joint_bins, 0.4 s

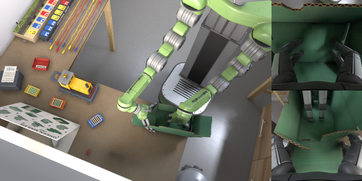R joints 5 43 24 20 99 -138 33, 598 -71 843, -27 72 -64, 93 36 0, 126, tips 18 -87 137, 18 86 139, -18 77 143, -18 -79 142. L joints -17 9 55 49 61 -149 9, 549 54 837, 1 0 -100, -36 93 0, 78, tips 18 47 147, 18 -47 147, -18 -47 146, -18 47 146. Torso joints 620. Base. Camera 1019 27 2281, -33 -19 -92, -55 84 2

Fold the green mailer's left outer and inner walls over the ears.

132 147 107 115 140 129 118 255 129 131 130 128 127 129 128 126 130 128 129 129 128 128 128 128 128 128 128 165 128 128 128 128 128 128 128 128 128 128 127 128 128 128 128 128
